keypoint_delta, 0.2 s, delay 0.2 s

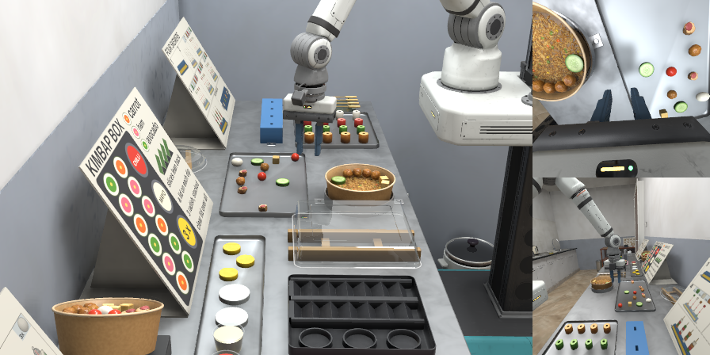R 95 575 1478, 0 100 0, -97 0 25, 30. Base. Camera 664, 0 40 92, 100 0 0

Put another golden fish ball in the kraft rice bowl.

R414516558499500500498500499 B500500500
